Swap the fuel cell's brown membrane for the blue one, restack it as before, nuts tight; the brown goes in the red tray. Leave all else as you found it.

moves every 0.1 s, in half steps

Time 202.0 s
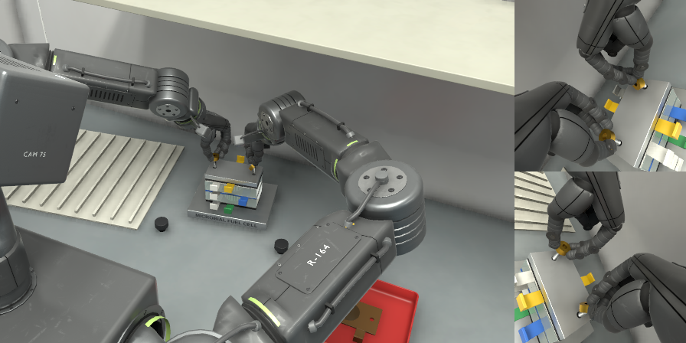C539 R506662462499600505469495595000t513536602i519544604m505545604r492536547l481535543e544610370 L485662466500600500433500426011t513473604i520450605m505449605r491464547l482465543e398600430

R498510497t499499502i501498501m500498502 L498508497
R498512497t500494502i500503501 L499512498t502491498i499503499
R499516498t501500500i499499500m500502501 L499512498
Rt501506497i499497498m500503500r500500499l500500499
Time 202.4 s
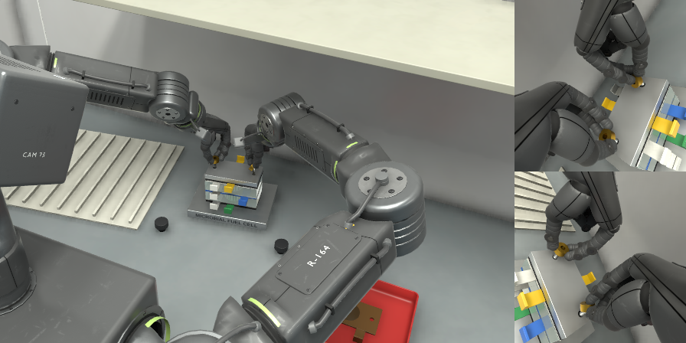C539 R506663462499600505469495595000t513533604i520545606m505541604r492534555l482533550e544610370 L485664466500600500433500426011t514473604i520450605m505449605r491464547l482465543e398601430

Rt501506498m500502500r500500498l500500498 L499504498
hold
R499510498r500500498l500500498
Lt500492498
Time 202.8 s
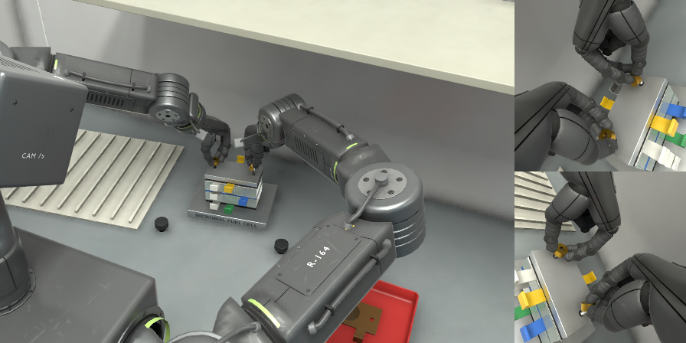C539 R506663462499600505469495595000t513534603i521545605m505542603r492534553l482533548e544611370 L485664466500600500433500426011t514473604i520450606m505449605r491464547l482465543e398601430

hold
Rr500501498l500501498
L500500500
hold
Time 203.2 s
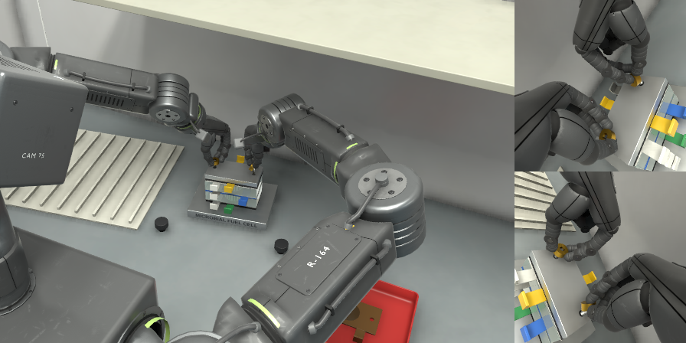C539 R506663462499600505469495595000t513534603i521545605m505542603r492534551l482534546e544611370 L485664466500600500433500426011t514473605i520450606m505449605r491464547l482465543e398601430

hold
R499506498 L500494500
R499500498 L500490500t499491497
R499496498 L500486500
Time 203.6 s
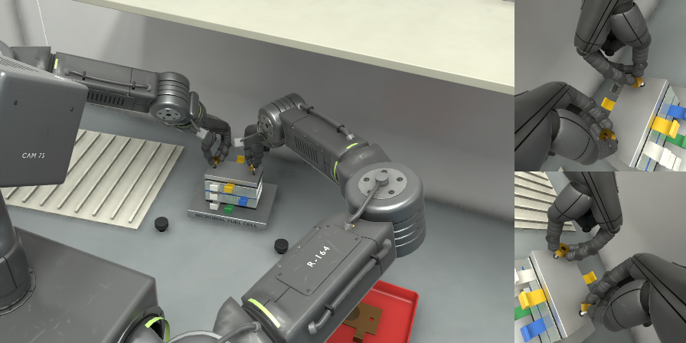C539 R506663462499600505469495595000t513535603i521545605m505542603r492535550l482534546e544611370 L485664466500600500433500426011t513473604i520450605m505449605r491464547l482465543e398601430

R499494498 L499486498
R499494498 L499490498
hold
Rm500499500r500501499
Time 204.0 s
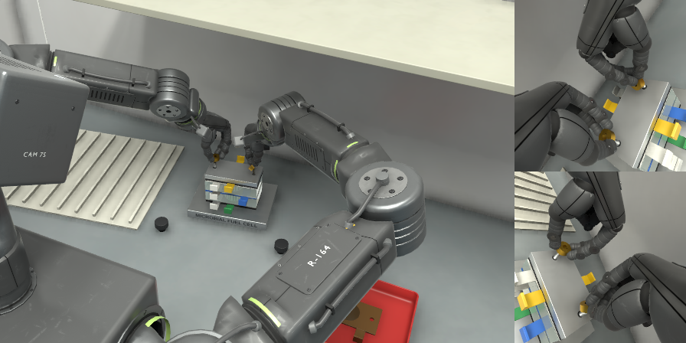C539 R506662462499600505469495595000t513536603i520543604m505543604r492535550l482534546e544610370 L486662466500600500433500426011t513473604i520450605m505449605r491464547l482465543e398601430

Rt500501500i499499500m501500500
hold
hold
Rt500502499m500499500 L499500498
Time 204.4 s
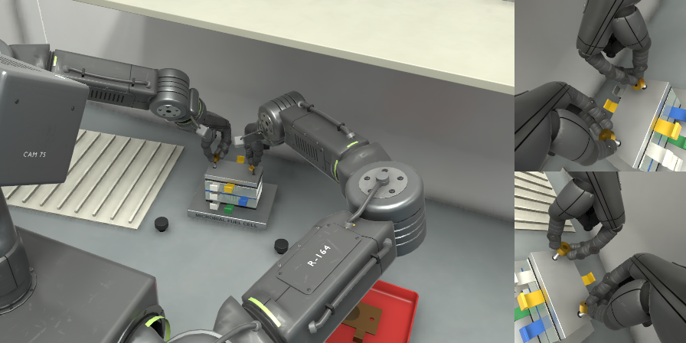C539 R506662462499600505469495595000t513536603i519543605m506544604r492535550l482534545e544610370 L486662466500600500433500426011t513473604i520450605m505449605r491464547l482465543e398600430

R502500499 L499502498
R503500498 L499506498
R505500497 L499510498
R507500496 L498512497
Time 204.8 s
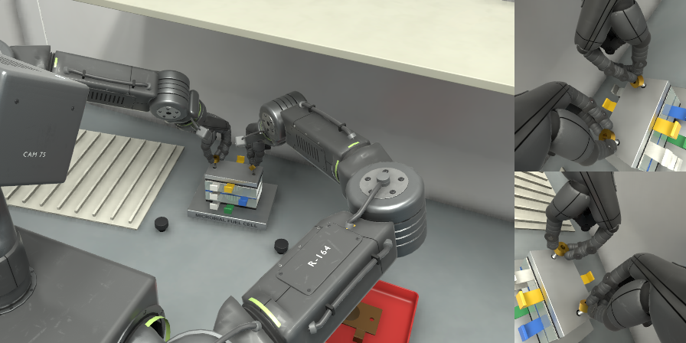C539 R506662462499600505469495595000t513536603i519543605m506543605r492535550l482534545e545610370 L486663466500600500433500426011t513473604i520450605m505449605r491464547l482465543e398601430

R507500496 L498512497
R505500497i500498500 L499512498
R505500497 L499514498
R505498497 L499514498
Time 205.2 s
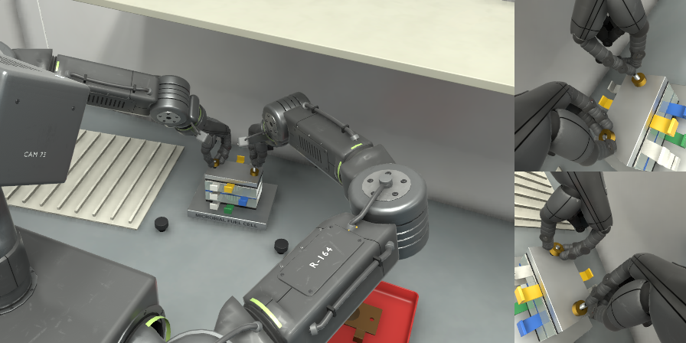C539 R508662462499600505469495595000t513536603i520543605m505543604r492535550l482534545e545611369 L485666466500600500433500426011t513473604i520450605m505449605r491464547l482465543e398602431

R506498499 L499512498
R506498499t500504499i499498499m500498499 L499508498
R505500497t501505499i499497499r500500499l500500499 L499506498
Rt501506498i499496498m499497499r500500498l500501498
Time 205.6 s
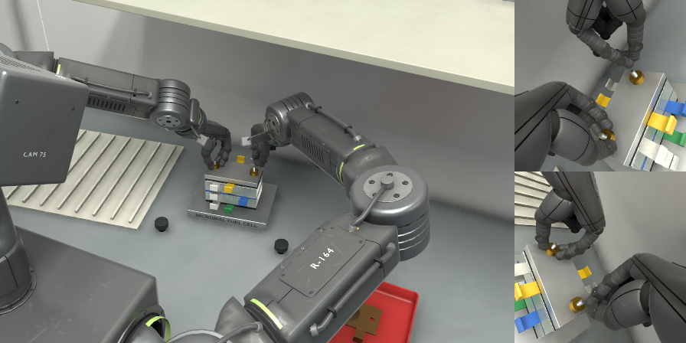C539 R509662462499600505469495595000t513536603i520543605m506543604r492535549l482534545e546611369 L485667466500600500433500426011t513473604i520450605m505449605r491464547l482465543e399603431

Rt501508497m499497498
Rt501509497i499495498m499496498r500501498
Rt500501500i500499500m500499500l500500499
Rm500500501r500500501l501499500
R499498498i499498499l501499501 Lt501489497m500506497
L499498498t501490497
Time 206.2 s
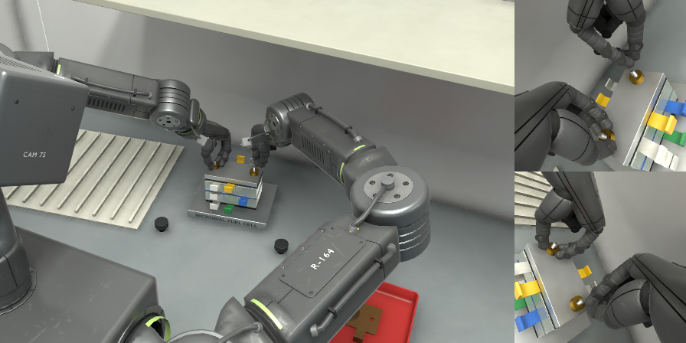C539 R509662462499600505469495595000t513536604i520543605m505543605r492536548l482534544e546611369 L485668466500600500433500426011t513473604i520450605m505449605r491464547l482465543e399603431

Rt500498500i500502500m501503500r500500501 Lt500496499i500501500m500502499
Rt500487501i502512501m501513501r500500502l500500501 Lt500501500i500499500m500499500
Rt500479501i501518501m500519500r500498505l500499504 Lt500501500
Rt500480501i501520500m500519500r500499504 Lt500502500i500498500m500498500
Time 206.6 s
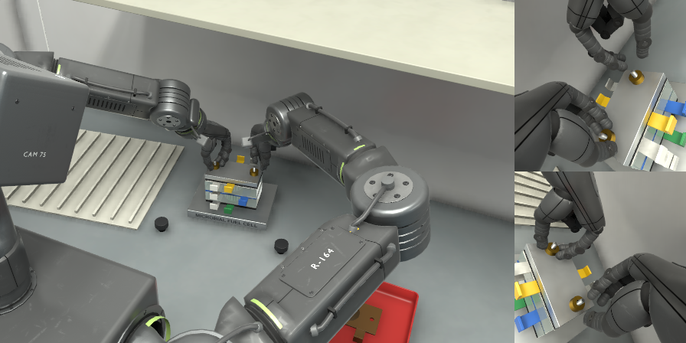C539 R509662462499600505469495595021t512522605i521555606m505557605r492534552l482533546e546611369 L485667466500600500433500426014t513475604i520449605m506448605r491464547l482465543e399603431

R500490496t500487500i499514500r500500502l500499502 L499484498t500502500i500497500m500498500
R501480490i499507499m500506500r500500502l500500501 L498466497t500504500i500495500m500495500
R507480475l500500501 L493454492t500509500i500489500m500490500r500500503l500502502
R513486458497500499500 L485454486t500511500i500487500m500489500r500502505l500501504
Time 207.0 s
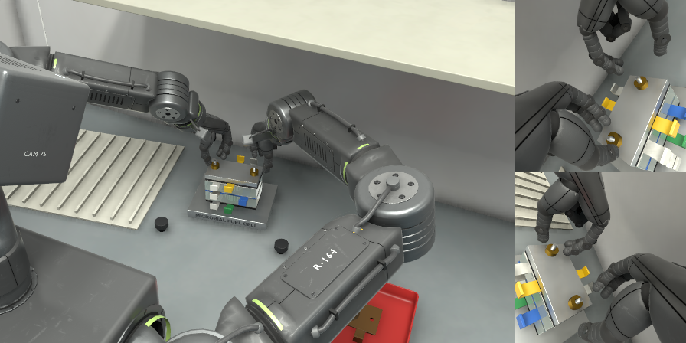C539 R510660460499600505469495595039t512513605i520565605m505565605r492534554l482533548e547610367 L485662466500600500433500426027t513481605i520442606m506441605r491464549l482466544e398601430

R522498434r500500501l500500501 L467468471i500490500r500501503l500501504
R529506414496502500500l500500501 L445488453r500502505e445478493
R533510400495502499500 L424502436r500501504e422480489
R534512395 L408510424r500501503l500500501e411486486
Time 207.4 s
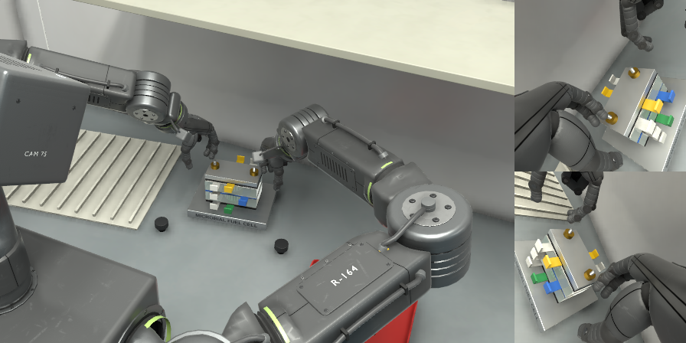C539 R515661446500600503470497595040t512513605i520565605m505565605r492534555l482533549e554609357 L476660458500600501433501426040t512487604i520434606m506435605r492466554l482467547e389597429

R531526401495500499500 L403520420r500500502l500500501e409496486
R529544414495500499500 L407532422498502501500l500500501e413508485
R521564437 L425556437l501500501e434524494
R514578460 L446580455l501500501e464540505
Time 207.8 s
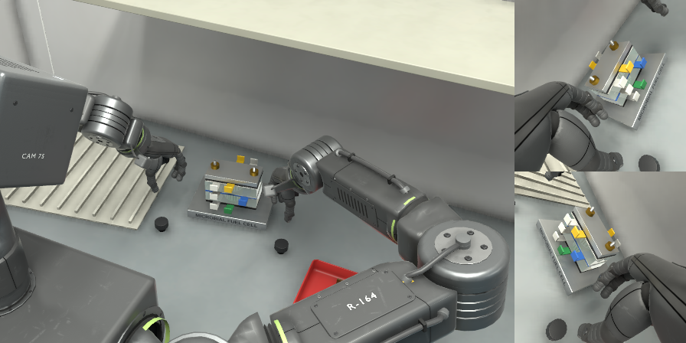C539 R519669432500600501470499595040t512513605i520565605m505565605r492534555l482533549e561611345 L461667447500600501432501426040t512487604i520434606m506435605r492466555l482467548e374598427

R506574478 L469586474e488544511
R501564490 L486576487l500500501
R500540496 L494550494
L498526497
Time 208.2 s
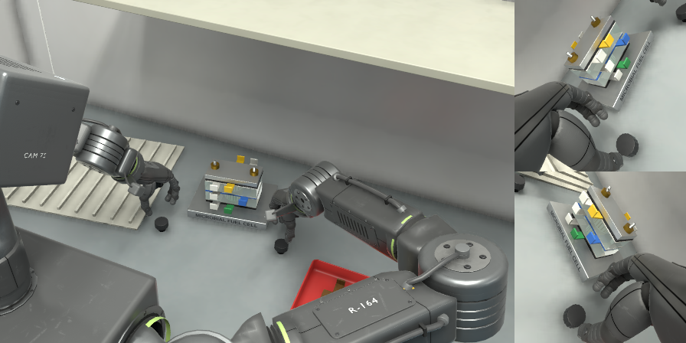C539 R520679431500600500470500595040t512513605i520565605m505565605r492534555l482533549e562616345 L459678445500600500432500427040t512488604i520434606m506435605r492466556l482467549e373605429

hold
hold
hold
R499514498t500502500i500499500m500498500 L501512497t500498500i500502500m500501500
R499530498498500501500t500504500e497508511 L500528496t500496500
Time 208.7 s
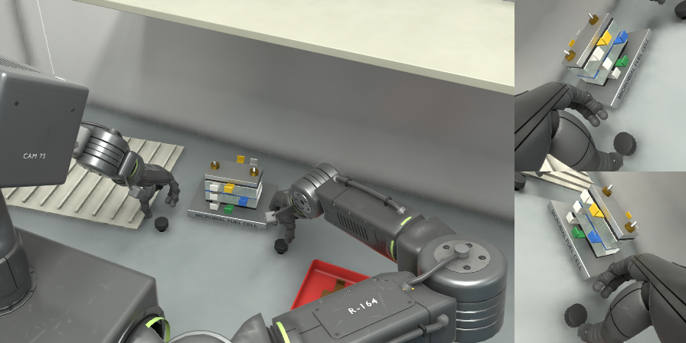C539 R520680431500600500470500595039t512513605i520565605m505565605r492534555l482533549e562617345 L459680444500600500432500427040t512487604i520434606m506435605r492466556l482467549e373606429

R499542498t501509499i500496500m500496499r500500499l501500499e497510511 L500540496t501491499i500505499m500504499r500500498l501500499
R499544498t500502500i500499500m500499500r500500501l501500501 L500544496t500498500i500501500m500501500r500500499l500500501
R499538498t500498500 L498540497t500501500r500500501
R498532497l500500501 L498532497r500500501
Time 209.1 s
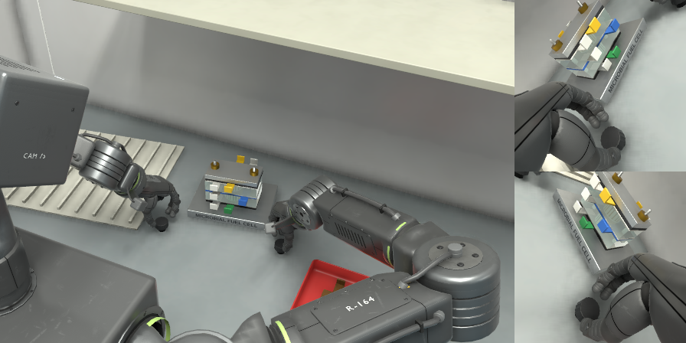C539 R520687431500600499470501595033t513518604i520563605m505563605r492534555l483533550e561619346 L459687444500600500432500427033t513483604i520437605m506437605r492466555l482467550e374610430

R498520497m500501500 L498520497
Rt500499500
L499502498
hold
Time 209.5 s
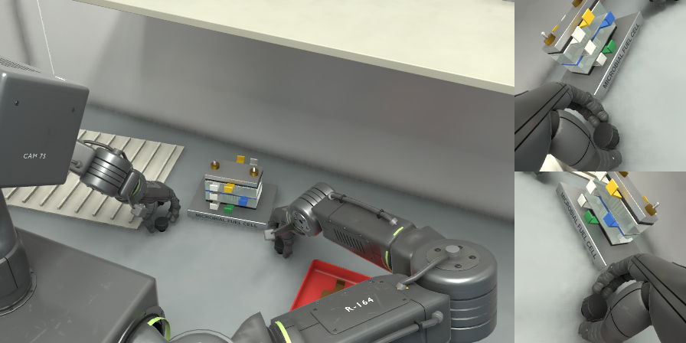C539 R520689430500600499470500595036t512515605i520564605m505564605r492534556l482533550e561620347 L459689444500600500432500427036t513485604i520436606m506437605r492466556l482467550e375612431

hold
Rt500505500i500495500m500495500 Lt500495500i500506500m500505500
hold
Rt500505500m500495500 Lt500495500i500506500
Rt500504500i500496500m500495500 Lt500496500i500506500m500505500
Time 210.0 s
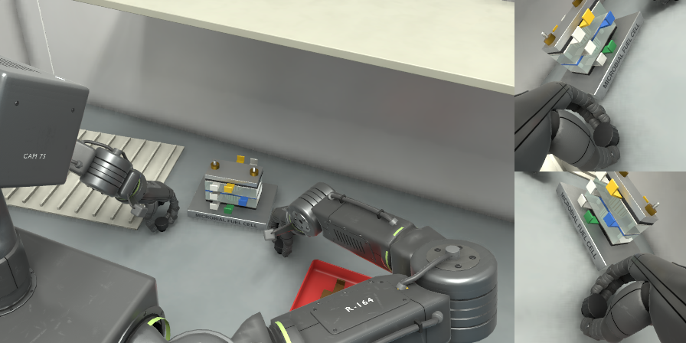C539 R520689430500600499470500595026t513520605i520559605m505559605r492534556l482533550e561620347 L459689444500600500432500427026t513480604i520442606m506441605r492466556l482467550e375612431

Rt500504500i500496500m500495500 Lt500496500i500506500m500505500
Rt500504500i500496500m500495500 Lt500501500i500501500
Rt500499500m500501500 Lt500499500i500503499m499500500
Rt500505499i499499500m500498499r500500499 Lt501493498i499504498m500501499r500500499l501500499
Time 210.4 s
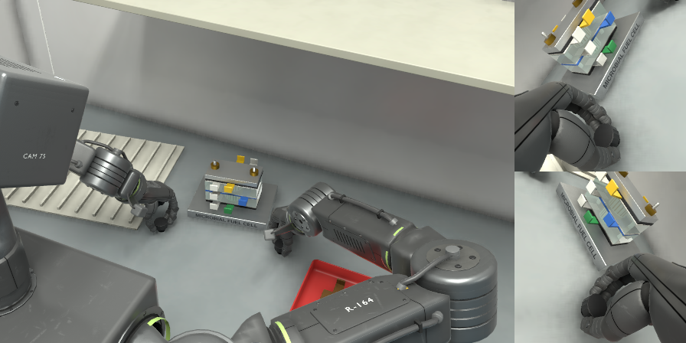C539 R520689430500600499470500595024t513520605i520556605m505556606r492534556l482533550e561620347 L459689444500600500432500427024t512481605i520445606m505444605r492466556l482467550e375612431

Rt501510497i499497499m500496498r500500497l500500498 Lt501488497i499506498m500503498r500500497l501500498
Rt501514497i499496499m500494498 Lt501485496i499506498m500505498
R499488498i499495498 L499488498t501489498i499506499m500504499l501500498
R497470499t501512497i499494498m500494498r499500498l501500498 L499470498r500500498l500500498
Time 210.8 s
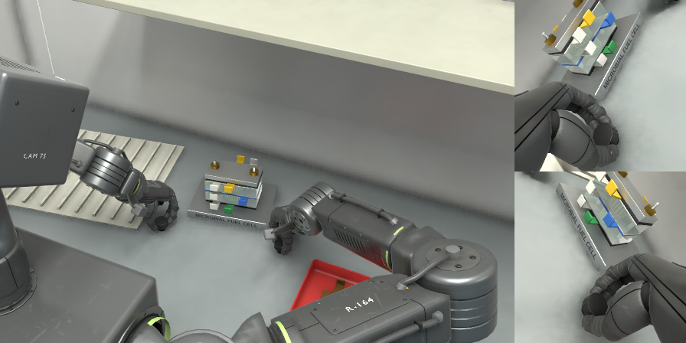C539 R520689430500600499470500595021t513522604i520557605m505556605r492534553l482533548e561620347 L459688444500600500432500427022t513479604i520445605m505444605r492466553l483467548e375612431

R496442505r499500498 L504444502r500500498e502462492
R491416517r500500498l501500498 L512418509i499507498m499505498r500500498l500500498e505446488
R485396527 L523400519e513436486
R483386538r500500498l500500498 L531390526r500500498l500499498e514438485
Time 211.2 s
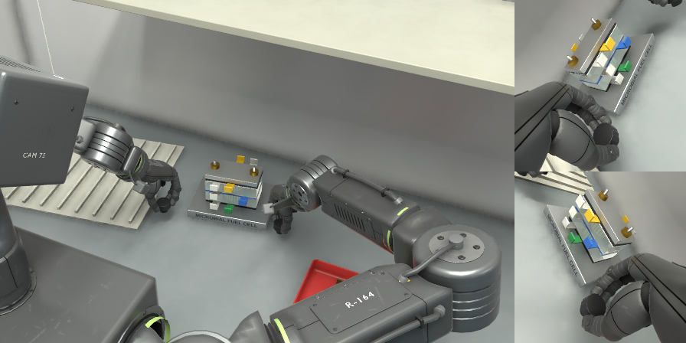C539 R519675434500600500470500596021t513522604i520557605m505556605r492534551l483533546e561615347 L461675446500600500432500426021t513479604i520446605m505445605r492466551l482467546e375604429

R478390545500492500500 L540390533502492499500t501489497r500500498e530442487
R474400554500476500500 L544400537502478499500r500500498l500499498e545450490
R471424558500458500500r500501498l500501498 L549424541500462500500t501488497r500499498e566458494
R471454558501442502500 L549452541500446500500
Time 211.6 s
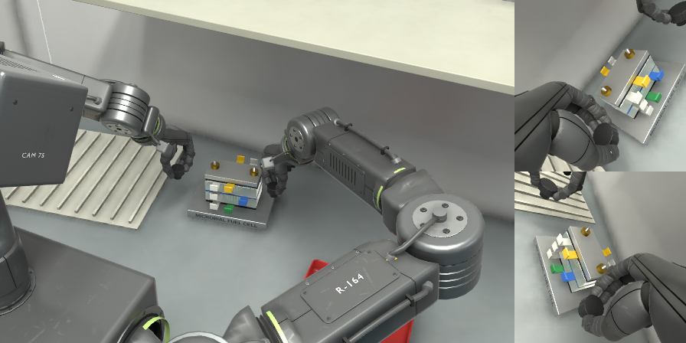C539 R514659443500600499456501590021t513523604i520557605m505556605r492534549l482534544e556609354 L469660453500600500443500418021t513479604i520445605m505445605r492466548l482466544e381595427

R470478556503432501500 L549476541500434500500
R472490555503426501500 L548488539502428499500
R474494554503424501500t500511497i500494499r500501499l500501499 L548494539502426499500
R474494554502424499500 L548494539503426501500r500499499l500499499e614500490
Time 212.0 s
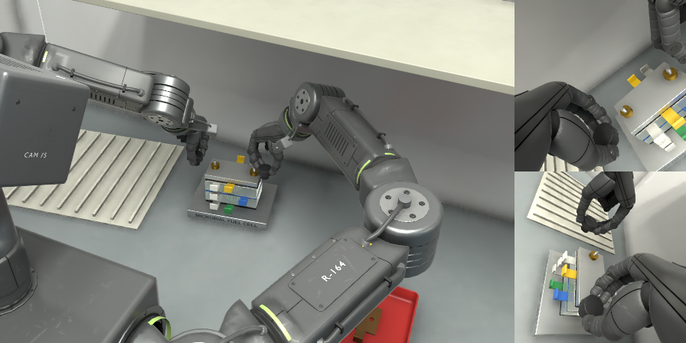C539 R510657453500600499423501564021t513523604i520556605m506556605r492535548l482535543e549615366 L477658460500600499481499402021t512479604i520445605m505445605r492466548l482466544e397593427

R473496553502426499500 L544496537503428501500e619494478
R473498550500430500500e381512598 L542494536503432501500e616500473
R478504538501442502500e381498582 L533502529502444499500e594512478
R483512523503462501500e408492560 L522512518502464499500
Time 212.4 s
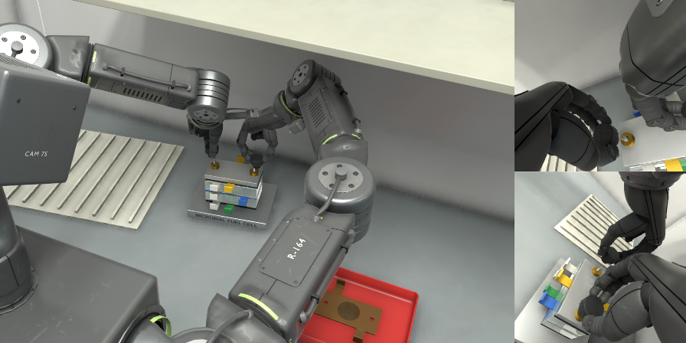C539 R506658461499600499405500530021t512522604i521556605m506556605r492536547l482535543e532618382 L484657466500600499518500402021t512479604i520445605m505445605r492465547l482465543e415593424

R491514512 L510518506502482499500
R498510504503492498500 L503514501
R499504498
hold
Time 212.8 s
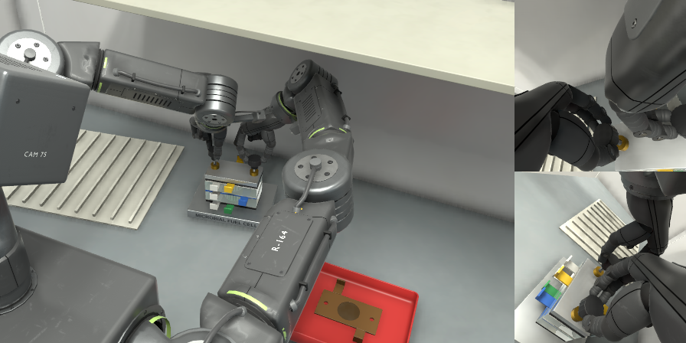C539 R506660462500600500403500525021t512522604i521556605m506556605r492536547l482535543e525617385 L485660467500600500523500403021t512479604i520445605m505445605r492465547l482465543e419595423

hold
hold
Rt502512497
hold
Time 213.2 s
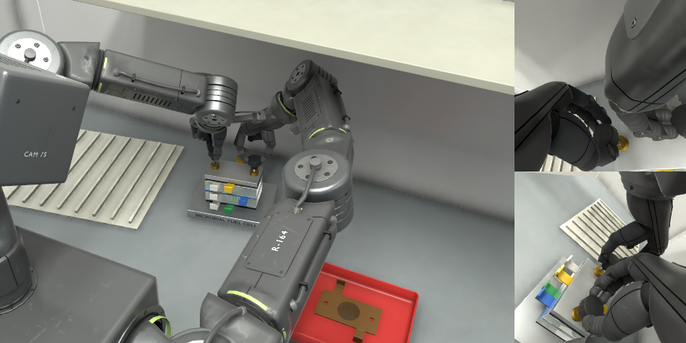C539 R506660462500600500403500525021t512522604i521556605m506556605r492536547l482535543e525617385 L485660467500600500523500403021t512479604i520445605m505445605r492465547l482465543e419595423

R499498494
hold
hold
hold
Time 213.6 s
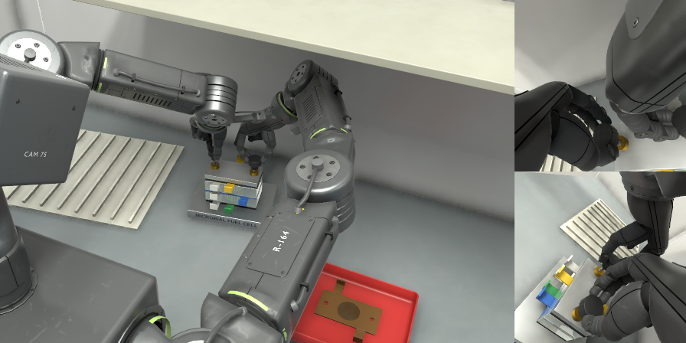C539 R506660462500600500403500525021t513522604i521556605m506556605r492536547l482535543e526617385 L485660467500600500523500403021t512479604i520445605m505445605r492465547l482465543e419595423

R498506497 L499504498500498500500
R500512496500502500500 L499510498
R500516496 L499516498
R500516496 L499516498
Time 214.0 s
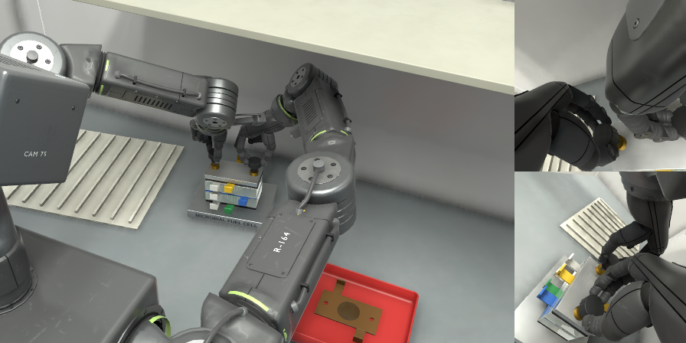C539 R506661462500600500403500525021t513523604i521556605m506556605r492536547l482535543e526618385 L485662467500600500524500403021t512479604i520445605m505445605r492465547l482465543e420596423

L499512498
hold
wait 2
R498504497
R498500497
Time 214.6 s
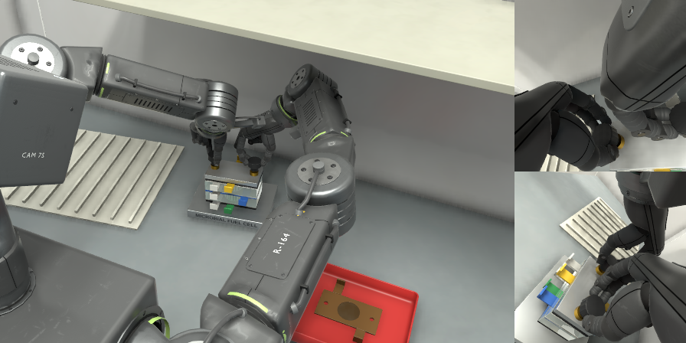C539 R506661462500600501403500526021t512523604i521556605m505556605r492536547l482535543e526618385 L485663467500600500524500403021t512479604i520446605m504445604r492465547l482465543e420597424

R500494496
R500490496
hold
hold
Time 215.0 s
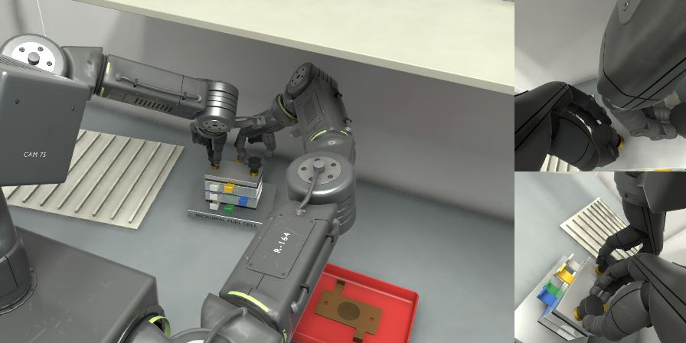C539 R506661462500600500403500526021t512523604i521556605m505556605r492536547l482535543e526618385 L485663467500600500524500403021t512479604i520446605m504445604r492465547l482465543e420597424

hold
R498496497
R500500496500498500500
R498508497
